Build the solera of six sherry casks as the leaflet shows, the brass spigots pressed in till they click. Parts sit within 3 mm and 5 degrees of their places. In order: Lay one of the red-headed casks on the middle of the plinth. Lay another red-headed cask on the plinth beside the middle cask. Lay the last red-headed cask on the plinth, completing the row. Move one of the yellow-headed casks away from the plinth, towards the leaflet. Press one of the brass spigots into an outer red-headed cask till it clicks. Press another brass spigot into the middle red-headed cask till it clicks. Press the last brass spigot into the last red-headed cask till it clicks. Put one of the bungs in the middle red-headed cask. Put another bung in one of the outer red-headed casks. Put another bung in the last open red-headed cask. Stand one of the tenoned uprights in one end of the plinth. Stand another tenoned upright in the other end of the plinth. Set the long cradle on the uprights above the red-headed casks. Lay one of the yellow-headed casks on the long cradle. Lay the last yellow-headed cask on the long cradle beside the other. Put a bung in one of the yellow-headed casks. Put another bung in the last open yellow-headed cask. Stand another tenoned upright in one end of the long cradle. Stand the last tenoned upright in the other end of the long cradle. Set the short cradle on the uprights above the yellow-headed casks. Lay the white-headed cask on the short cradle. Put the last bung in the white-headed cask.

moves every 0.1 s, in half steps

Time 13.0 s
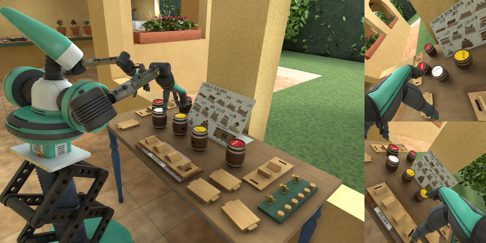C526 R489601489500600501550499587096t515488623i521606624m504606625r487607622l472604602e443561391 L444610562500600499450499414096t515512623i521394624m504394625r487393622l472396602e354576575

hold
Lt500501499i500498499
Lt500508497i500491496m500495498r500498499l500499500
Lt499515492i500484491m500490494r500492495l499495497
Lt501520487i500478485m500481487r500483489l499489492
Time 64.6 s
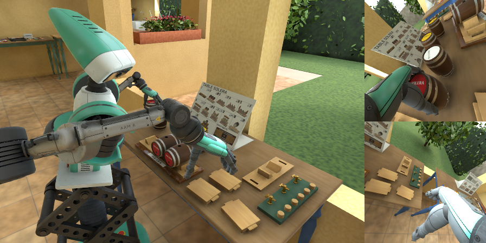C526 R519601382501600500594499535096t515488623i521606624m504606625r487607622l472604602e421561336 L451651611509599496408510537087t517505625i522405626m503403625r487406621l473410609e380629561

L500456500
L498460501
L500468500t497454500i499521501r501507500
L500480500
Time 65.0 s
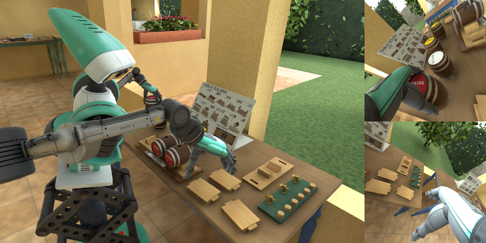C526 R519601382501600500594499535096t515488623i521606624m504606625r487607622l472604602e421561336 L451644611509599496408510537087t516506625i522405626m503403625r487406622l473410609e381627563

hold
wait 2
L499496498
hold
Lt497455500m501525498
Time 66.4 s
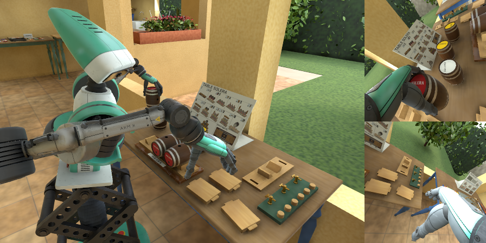C526 R519601382501600500594499535096t515488623i521606624m504606625r487607622l472604602e421561336 L452628612508600496402508516088t515505625i522404626m504402625r487405621l473410609e381623565

L500438500500462500500
L500448500500462500500
L500458500501462502500
L502464499501462502500
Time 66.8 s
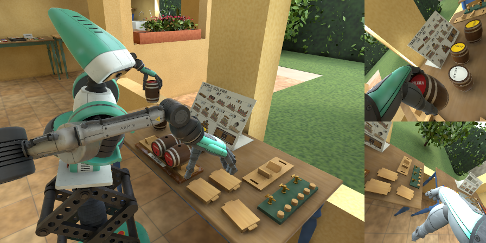C526 R519601382501600500594499535096t515488623i521606624m504606625r487607622l472604602e421561336 L452618612508600498401508488088t515505625i522404626m504402625r487405621l473410609e380622565

L502468499501462502500
L500472500501462502500
L500476500501462502500
L500480500500462500500
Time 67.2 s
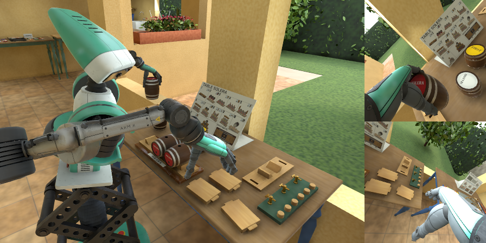C526 R519601382501600500594499535096t515488623i521606624m504606625r487607622l472604602e421561336 L453613612507600501408507461088t515505625i522404626m504402625r487405621l473410609e379622565

L502484499500462500500e492494499
L502488499501462502500e490492501
L503492500501464502500
L501496502501464502500t498456500i498522501r502509501
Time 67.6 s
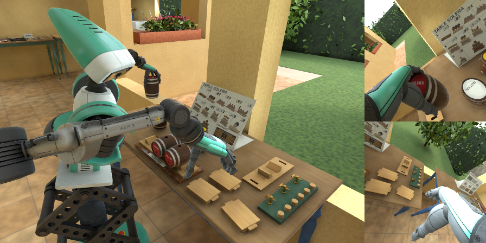C526 R519601382501600500594499535096t515488623i521606624m504606625r487607622l472604602e421561336 L453611613506600503422506438088t515505625i522404626m504402625r487405621l473410609e378621565

L500496500501462502500
L502500499501462502500
L502504499501462502500
L502508499501462502500t498457500m502526498r502507501
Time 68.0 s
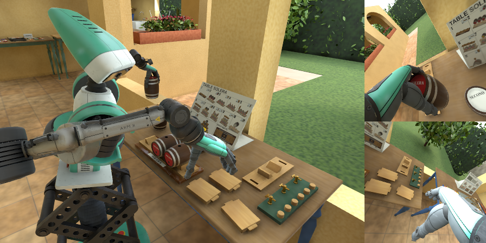C526 R519601382501600500594499535096t515488623i521606624m504606625r487607622l472604602e421561336 L453612613504600505442506419088t515505625i521404626m504402625r487405622l473410609e377620565

L500512500501462502500
L500516500501462502500
L502520499501462502500
L503524500501462502500
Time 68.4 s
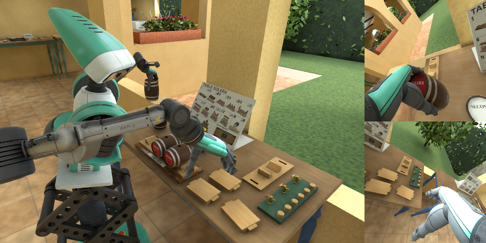C526 R519601382501600500594499535096t515488623i521606624m504606625r487607622l472604602e421561336 L453617613501600506467506406088t515505625i522404626m504402626r488405622l473410609e378619566

L501532502501462502500
L500540500501462502500e498490504
L502552499500464500500e497492503
L502562499500464500500
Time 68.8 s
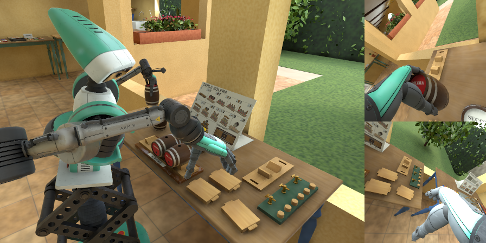C526 R519601382501600500594499535096t515488623i521606624m504606625r487607622l472604602e421561336 L453627613499600506493506400088t515505625i522404626m504402626r488405622l473410609e377617567

L502574499498468501500
L502578499500472503500
L500572500501482502500
L500558500500490500500
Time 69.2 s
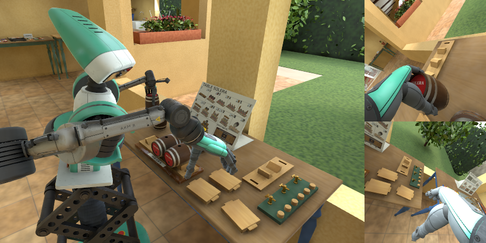C526 R519601382501600500594499535096t515488623i521606624m504606625r487607622l472604602e421561336 L454642613497600506510506401088t515505625i522404626m504402626r488405622l473410609e378619566

L502540499t499457500r501507500
L502524499
L499512498
L499504498
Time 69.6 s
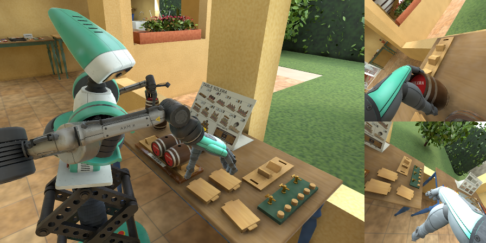C526 R519601382501600500594499535096t515488623i521606624m504606625r487607622l472604602e421561336 L454648613497600506511506401088t515505625i522404626m504402626r488405622l473410609e377621565

L500498500
hold
hold
Lt500458501i497522501
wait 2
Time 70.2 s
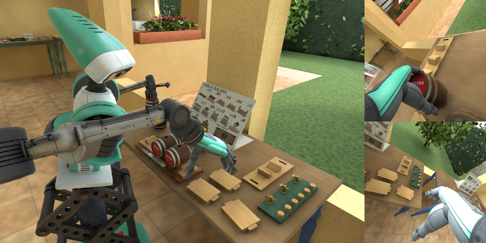C526 R519601382501600500594499535096t515488623i521606624m504606625r487607622l472604602e421561336 L454648613497600506511506401088t515506625i521404626m504402626r488405622l473410609e377621565

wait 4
L499498498
L499502498500498500500e497494503
L502510499
L502514499501498502500
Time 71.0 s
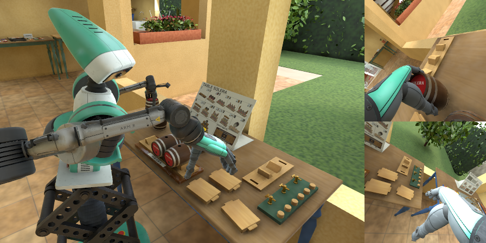C526 R519601382501600500594499535096t515488623i521606624m504606625r487607622l472604602e421561336 L454649613497600506512506401088t515506625i521404626m504402626r488405622l473410609e377621565

L499516498
L499518498
L500516500
L500514500
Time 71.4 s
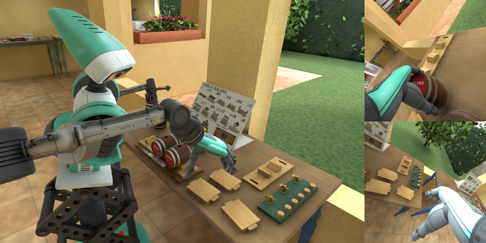C526 R519601382501600500594499535096t515488623i521606624m504606625r487607622l472604602e421561336 L454653613496600506513507401088t515506625i521404626m504402626r488405622l473410609e377622564

L500510500
L499508498
hold
hold
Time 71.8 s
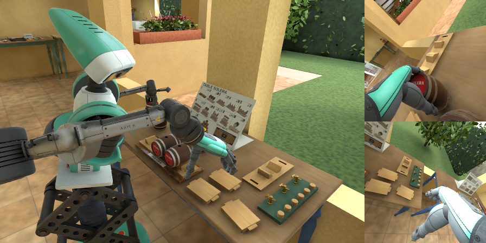C526 R519601382501600500594499535096t515488623i521606624m504606625r487607622l472604602e421561336 L454655613496600506513507401088t515506625i521404626m504402626r488405622l473410609e376622564

L500500500
Lt499459501m500526498r501508501
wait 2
Lt499479503i499511501m501513500r501504500
Lt500499500i501500500m501500500r501500500
L499500498t500501499i500499500m501499500r500499500l500499500
Lt500501499i500498500m500498500r500498500l500498499
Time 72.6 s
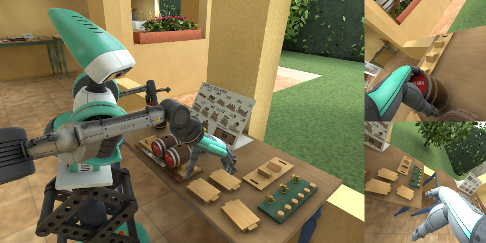C526 R519601382501600500594499535096t515488623i521606624m504606625r487607622l472604602e421561336 L454655613496600506513507401092t516508624i522402625m504401626r487404622l473409609e376622564

Lt499501499i499498500m500498500r500497500l500497499
Lt499502498i500498500m500498500r500497500l500497499
Lt499507497i500491498m500491499r500492500l500493497
Lt500508497i500489496m500492498r500489498l500492496
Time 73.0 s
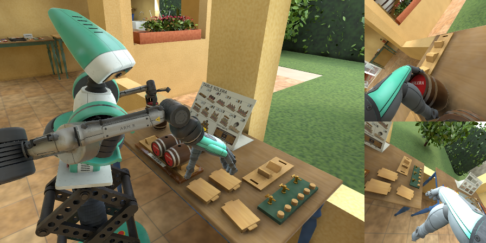C526 R519601382501600500594499535096t515488623i521606624m504606625r487607622l472604602e421561336 L454655613496600506513507401096t515512622i521395624m504395625r487398622l473406607e376622564

Lt500506499i500490496l499487493
Lt500501500i500495497m500498499
Lt500499501i500493497r500498499l498489494
L500498497l499495497
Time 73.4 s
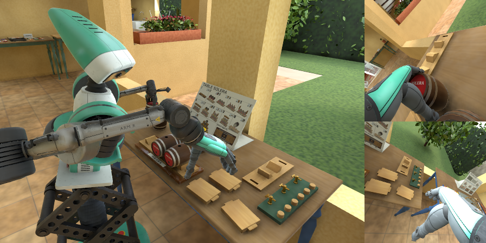C526 R519601382501600500594499535096t515488623i521606624m504606625r487607622l472604602e421561336 L454655613496600506513506401096t515515621i521388622m504391624r487391620l472394601e376622564

Li500495497
L502498499i500503501l500499499
Li500505502
Li500503501
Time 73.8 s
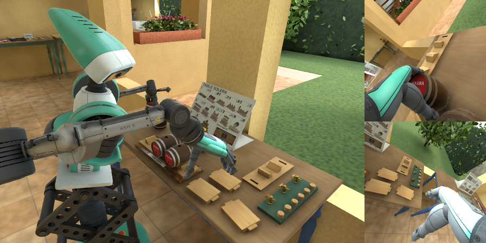C526 R519601382501600500594499535096t515488623i521606624m504606625r487607622l472604602e421561336 L454655613496600506513507401096t515515622i521392623m504391624r487390620l472393600e377622564

L499498498i500500499
L500496497i500498498
L499488496i500497497
L500478494t500501500
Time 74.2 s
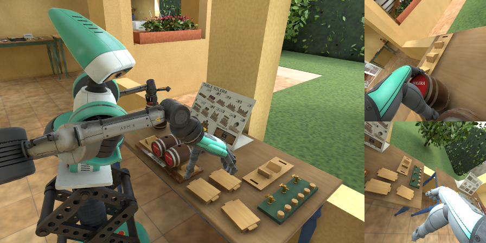C526 R519601382501600500594499535096t515488623i521606624m504606625r487607622l472604602e421561336 L454653612496600506513506401096t515515622i521392623m504391624r487390620l472392600e377622564

L502466493i500497497
L504456492i500498500
L502450490i500500501
L502448490e506480513
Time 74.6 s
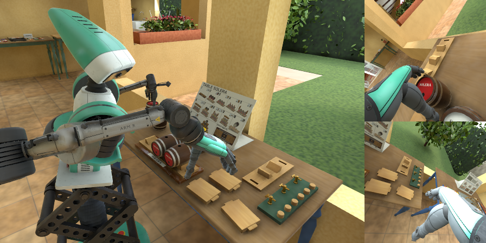C526 R519601382501600500594499535096t515488623i521606624m504606625r487607622l472604602e421561336 L454644610497600506513507401096t515516622i521390622m504391624r487390620l472392600e378620565

L501454492
L500464494
L502480496
L502490499
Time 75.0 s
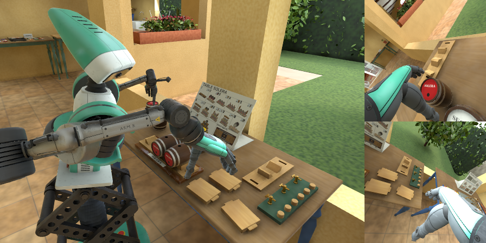C526 R519601382501600500594499535096t515488623i521606624m504606625r487607622l472604602e421561336 L455638609497600506512507401096t515516622i521391622m504391624r487390620l472392600e379617567

hold
hold
hold
L503480500
L504460502498500501500
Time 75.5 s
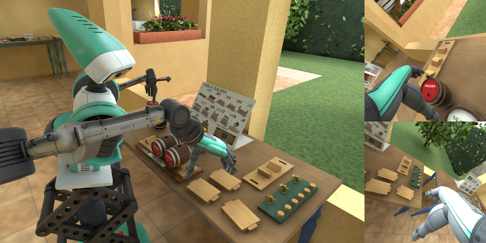C526 R519601382501600500594499535096t515488623i521606624m504606625r487607622l472604602e421561336 L455636609496600506513507401096t515516622i521391622m504391624r487390620l472392600e379617568

L507450502
L506454500498500504500e510456521
L503470500e504462515
hold
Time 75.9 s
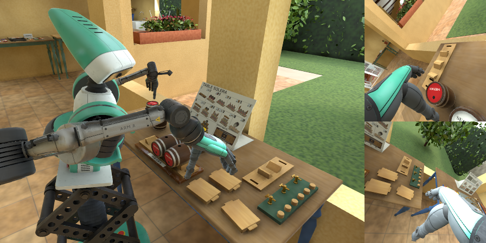C526 R519601382501600500594499535096t515488623i521606624m504606625r487607622l472604602e421561336 L456628609494600505512506401096t515516622i521391622m504391624r487390620l472392600e382609572

hold
hold
hold
hold
L500498500 B500502501
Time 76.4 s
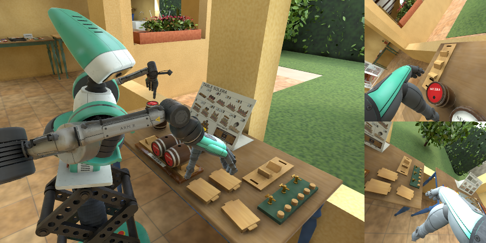C526 R519601382501600500594499535096t515488623i521606624m504606625r487607622l472604602e421561336 L456627609494600505512506401096t515516622i521391622m504391624r487390620l472392600e382609572

B500508506
B499517512
B498527519
B497536524
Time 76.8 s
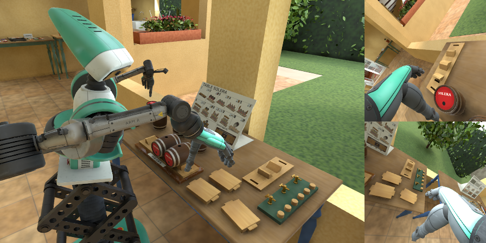C526 R519601394501600501592499539096t515488623i521606624m504606625r487607622l472604602e422561342 L446627618494600505516506402096t515516622i521391622m504391624r487390620l472392600e375609577

B496543530
B496548534
B496552537
B495555539
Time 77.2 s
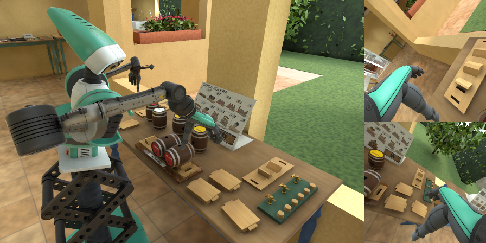C526 R514601424501600500588499548096t515488623i521606624m504606625r487607622l472604602e423561362 L420627640494600504526506404096t515516622i521391622m504391624r487390620l472392600e355609590

B494557540
B495557539
B496554538
B496550535
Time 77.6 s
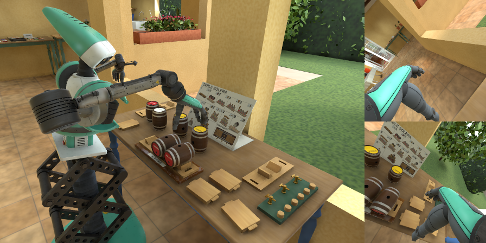C526 R505600457501600500582499557096t515488623i521606624m504606625r487607622l472604602e422561385 L387628661494600503537505407096t515516622i521391622m504391624r487390620l472392600e328609604

B496545532
B497538527
B497530521
B498521514
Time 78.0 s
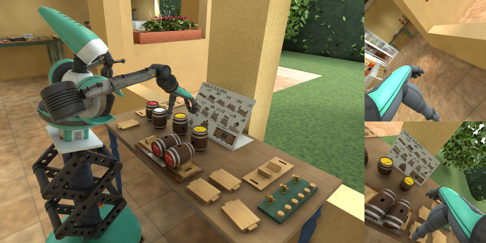C526 R498600477501600500578499563096t515488623i521606624m504606625r487607622l472604602e420561401 L365628672493600503543505410096t515516622i521391622m504391624r487390620l472392600e309609612

B499512508
hold
hold
hold
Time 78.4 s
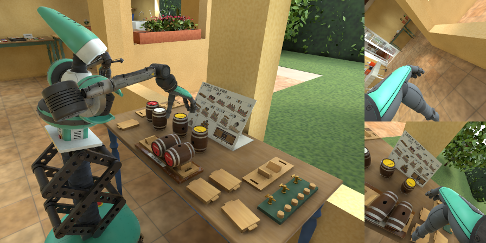C526 R497601479501600500577499564096t515488623i521606624m504606625r487607622l472604602e419561403 L363627673493600503544506410096t515516622i521391622m504391624r487390620l472392600e305609613

hold
hold
hold
hold
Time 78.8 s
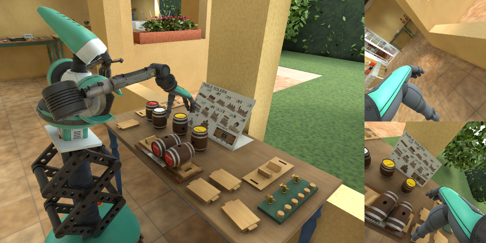C526 R497601479501600500577499564096t515488623i521606624m504606625r487607622l472604602e419561403 L363627673493600503544506410096t515516622i521391622m504391624r487390620l472392600e305609613

hold
L513508500497504500500t500502498i500497498m500497498r501497498l500498498
L527520501493508495500
L548530501489514491500i500498499l500498499
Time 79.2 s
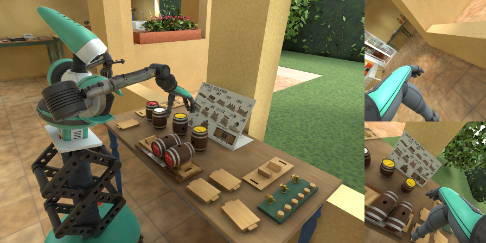C526 R497601479501600500577499564096t515488623i521606624m504606625r487607622l472604602e419561403 L367630673495600500541502409096t515517620i521389621m504389622r488388618l472391598e306608614

L567534501487520488500i500499500r500499500
L581534497486526483500t500501500
L587532494485528479500
L589528490485530476500
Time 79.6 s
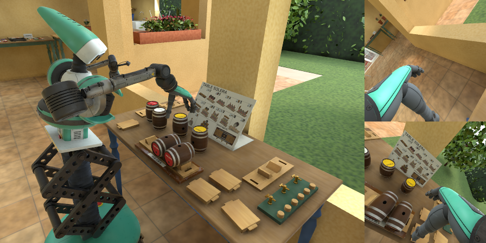C526 R497601479501600500577499564096t515488623i521606624m504606625r487607622l472604602e419561403 L384637672506599489523488403096t515518620i521388621m504388622r488387618l472390599e310605617

L591524486485530476500
L589522482486530478500
L588520480486530478500
L584516476486532478500
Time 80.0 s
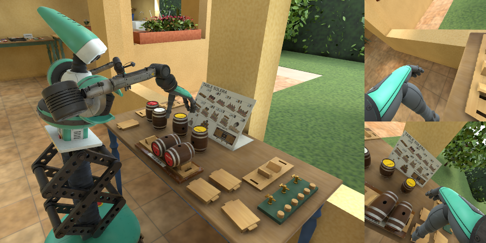C526 R497601479501600500577499564096t515488623i521606624m504606625r487607622l472604602e419561403 L402641667517596476499476403096t515518620i521388621m504388622r488387619l472390599e318613619

L582514473486532478500
L579510472485530476500
L576508469483530477500
L572506468485530479500
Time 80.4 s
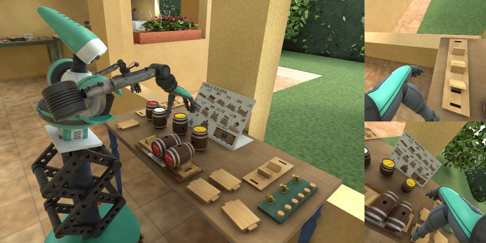C526 R497601479501600500577499564096t515488623i521606624m504606625r487607622l472604602e419561403 L419643660524589461473467409096t515518620i521388621m504388622r488387619l472390599e328621619

L569502467485530479500
L567500464486528478500
L564498464486528478500
L560494462485530479500
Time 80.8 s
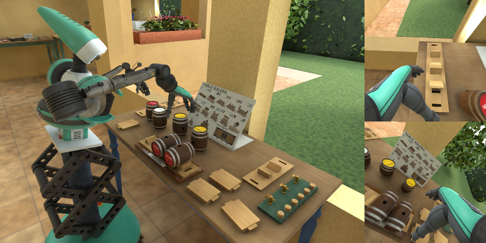C526 R497601479501600500577499564096t515488623i521606624m504606625r487607622l472604602e419561403 L433643652527580446450464421096t515518620i521388621m504388622r488387619l472390599e337626619

L556492461485530479500
L551490462485530479500
L549488461485530479500
L543486461485528479500
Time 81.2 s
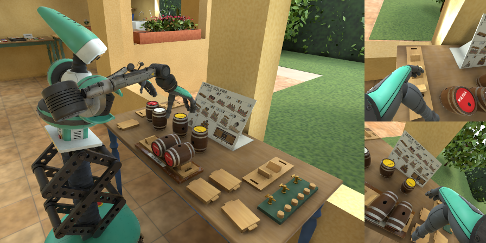C526 R497601479501600500577499564096t515488623i521606624m504606625r487607622l472604602e419561403 L443640644525569432429465439096t515518620i521388621m504388622r488387619l472390599e346628618

L540484461485528479500
L536482462486530478500
L531482463485530479500
L527480464485530479500
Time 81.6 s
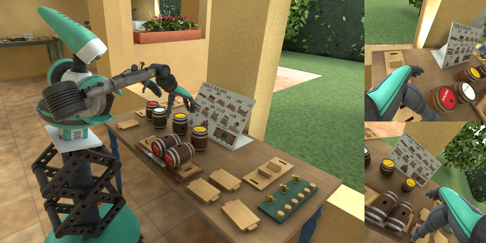C526 R497601479501600500577499564096t515488623i521606624m504606625r487607622l472604602e419561403 L450636635519558420413472459096t515518620i521388621m504388622r488387619l472390599e355630617

L523478465485528479500
L518478466485528479500
L515478469486530480500
L512476471486530480500
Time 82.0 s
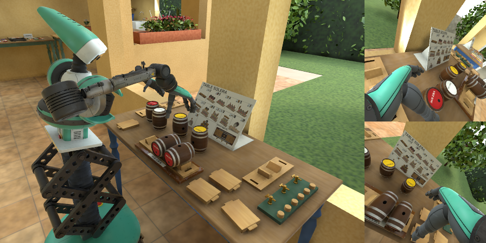C526 R497601479501600500577499564096t515488623i521606624m504606625r487607622l472604602e419561403 L453631628508547412403483482096t515518620i521388621m504388622r488387619l472390599e363630615

L508476472485530479500
L505478475485530479500
L502480477486528480500
L500492484487524485500
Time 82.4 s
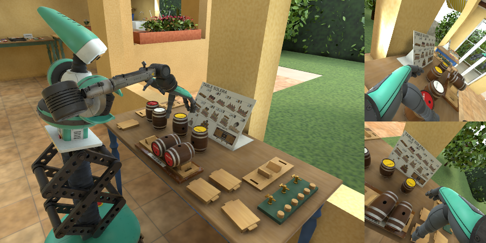C526 R497601479501600500577499564096t515488623i521606624m504606625r487607622l472604602e419561403 L454627623496537407400496503096t515518620i521388621m504388622r488387619l472390599e371628614

L498506488491518489500
L499518493495510494500
L499522498
L498518501
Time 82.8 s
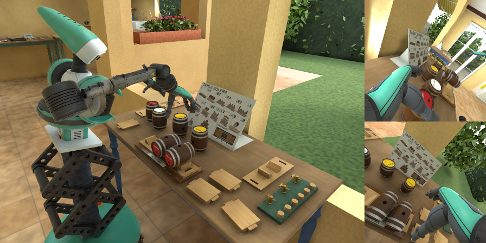C526 R497601479501600500577499564096t515488623i521606624m504606625r487607622l472604602e419561403 L453630622491534406400500510096t515518620i521388621m504388622r488387619l472390599e374627613

L500508500500500500500
L500502500
hold
L500500500
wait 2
L499504498
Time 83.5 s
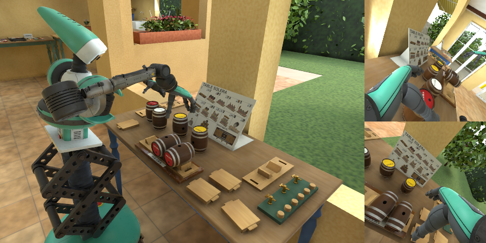C526 R497601479501600500577499564096t515488623i521606624m504606625r487607622l472604602e419561403 L453631622491534406400500510096t515518620i521388621m504388622r488387619l472390599e374627613

L497510497
L498520494
L498528494
L498538491
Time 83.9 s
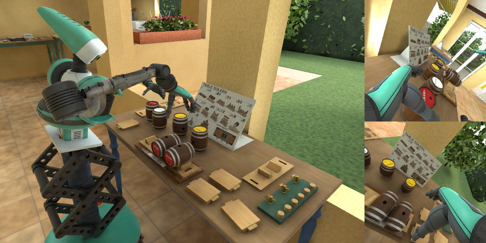C526 R497601479501600500577499564096t515488623i521606624m504606625r487607622l472604602e419561403 L453635621491534406400500510096t515518620i521388621m504388622r488387619l472390599e374629612

L498546488
L500552487
L498556488
L498556488500498500500
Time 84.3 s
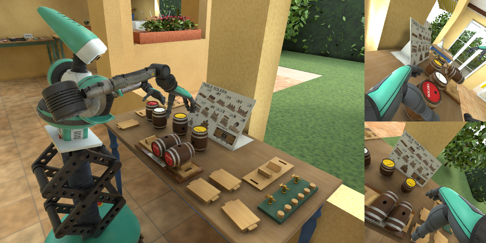C526 R497601479501600500577499564096t515488623i521606624m504606625r487607622l472604602e419561403 L453645618491534406400501510096t515518620i521388621m504388622r488387619l472390599e373632610

L497558487
L500554487500500500500
L500548487
L501536489
